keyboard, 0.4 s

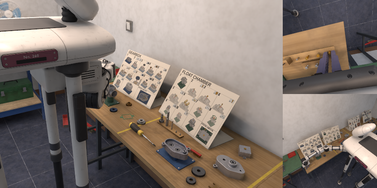R -361 729 1582, 0 100 0, -60 0 80, 10. Base. Camera 753, 2 43 90, 100 -6 0

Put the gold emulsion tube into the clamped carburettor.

> x7
